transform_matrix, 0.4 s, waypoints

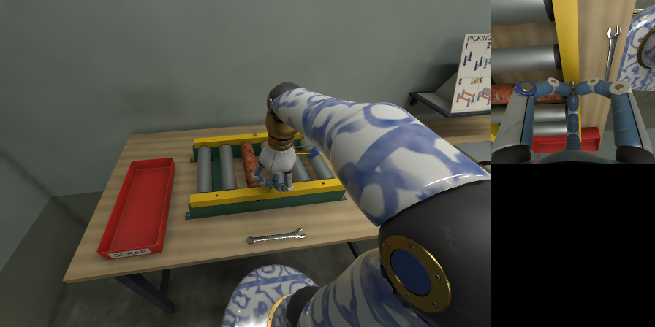R 367 9 120, -1 0 -100, -83 56 0, 8, tips 0 -12 132, 11 6 132, -10 6 132. Base. Camera 21 140 557, 71 -10 -70, -14 -99 0
matrix: -0.560 -0.829 -0.005 0.367 -0.829 0.560 0.001 0.009 0.002 0.005 -1.000 0.120; gripper: 0.008; thumb: 0.000 -0.012 0.132; index: 0.011 0.006 0.132; middle: -0.010 0.006 0.132
base: 0.000 0.000 0.000

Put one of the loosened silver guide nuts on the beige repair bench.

matrix: -0.933 -0.360 -0.008 0.341 -0.360 0.933 0.007 -0.025 0.005 0.009 -1.000 0.123; gripper: 0.000; thumb: 0.000 -0.002 0.125; index: -0.006 -0.002 0.117; middle: 0.004 -0.003 0.119
